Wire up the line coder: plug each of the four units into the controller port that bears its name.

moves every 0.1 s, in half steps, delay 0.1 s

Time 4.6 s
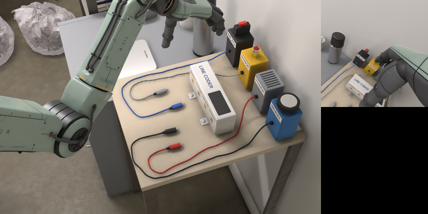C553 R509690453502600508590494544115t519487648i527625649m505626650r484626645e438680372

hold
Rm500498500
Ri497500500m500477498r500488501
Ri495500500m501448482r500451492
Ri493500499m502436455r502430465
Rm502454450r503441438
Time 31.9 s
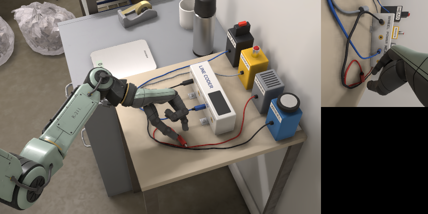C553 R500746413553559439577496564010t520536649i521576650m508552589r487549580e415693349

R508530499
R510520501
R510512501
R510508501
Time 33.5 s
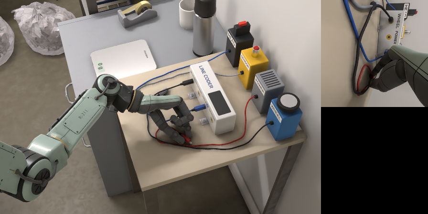C553 R504753413553559439578496563002t517541650i521571651m508552589r487549580e417692353

Rt504520493i503479493m500500496r500500496
Rt505526491i505474490
R499502496m500500496r500500496
R497490496m500500496r500500497
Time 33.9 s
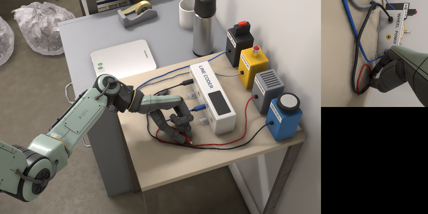C553 R504752413553558439578495563000t517544648i525570651m508552586r487549576e417692353

R496482499m500500496r500500497
R496468501498488502500t507520493m500500496r500500497
R496456503500476502500t508516495i494481492m500500496r500501497
R496458501500470500500t508514496i493483493m500500496r500501497
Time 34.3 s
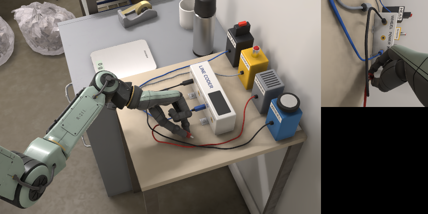C553 R504747414556559442573496568000t512548647i531567651m508552581r487549572e416693349

R497464506500468500500t510516495i496480492m500500497r500501497
R496476515500466500500t510520494i501477491m500501497r500501497
R497482521500466500500t509523492i503475490
R497488523500466500500t507523492r500502499
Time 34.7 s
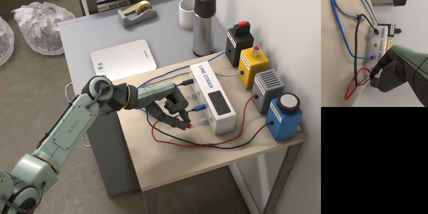C553 R503740417569559458554497584000t513544648i522569651m508553577r487550568e411696338

R497492521500466500500
R497496521500466498500t506523492m500501500
R497498523500466500500
R499500522500466500500t505523492
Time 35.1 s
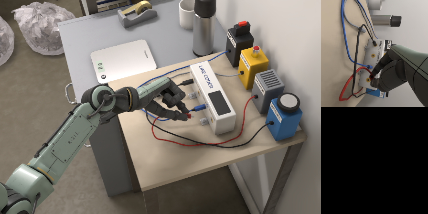C553 R503738423578559477530497595000t512544648i522569651m508554576r487552568e409696333

R499502522502466500500
R499500522502468500500
R499498520500470500500t506523492
R499500520500470500500
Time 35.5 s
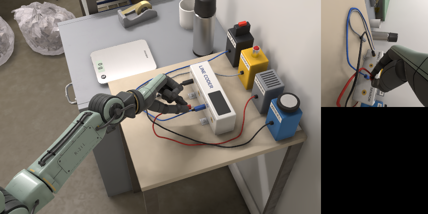C553 R503738429581559497506497600000t509545648i522568651m508554576r487552568e408696330

R499502522500472502500
R501504522500472502500t511513496i502489495
R503504524500472500500
R503506522500476500500
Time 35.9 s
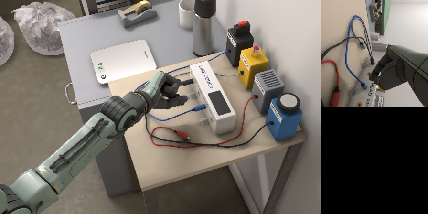C553 R503738434579559515484497599000t511557644i525553646m508554576r487552568e409696331

R500504512i501492496
R501500504500496500500t510510496
hold
Rt510507498i500495498m500500498r500500498
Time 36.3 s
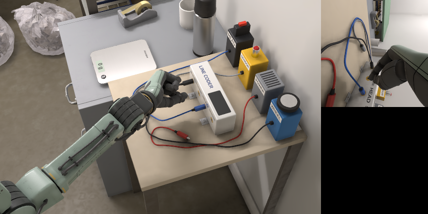C553 R503739437578559521476497597000t512557644i525553646m508554576r487552568e411696333

R500500498500502500500t508503500i500499500m500501497r499501497
R498500488500512500500t507497501i500504502m500499501r500499501
R495500476500522500500t507487503i499515504m500497509r500498506
R492500473500526500500t506480503i498523504m500498514r500498510
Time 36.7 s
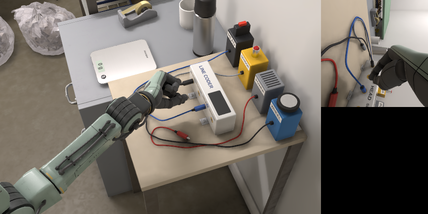C553 R503739435579559516482497598000t511555644i525554646m508554575r486552567e410696332

R493500477500526500500t506480504i498523505m500501510r500499507
R495500480500526500500m500501507r500499507
R495502480500526500500i498504500r500498505
R495504478500528498500t501499500
